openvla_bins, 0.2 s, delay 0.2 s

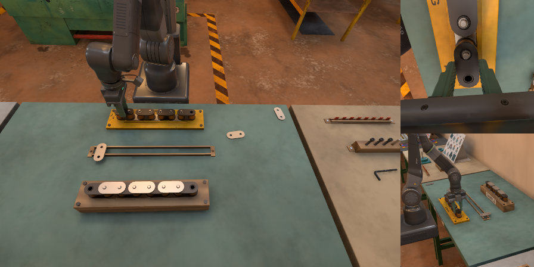R -294 -90 756, -5 60 80, 5 80 -60, 33. Base. Camera 626, 5 -60 -80

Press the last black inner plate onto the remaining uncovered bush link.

128 128 129 128 128 128 53 128 128 128
